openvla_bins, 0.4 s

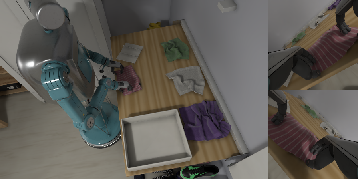R -65 5 1340, 12 48 87, 94 -34 5, 28, tips 15 25 124, 21 68 125, 4 68 125. L -125 -133 1435, 15 56 81, -95 32 -4, 28, tips 15 -26 124, 21 -68 125, 4 -68 125. Base. Camera 1915, -11 -54 -84

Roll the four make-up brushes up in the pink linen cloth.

128 129 130 128 128 128 75 128 128 128 128 128 128 128 128 128 128 129 130 128 128 128 73 128 128 128 128 128 128 128 128 128 128 128 128
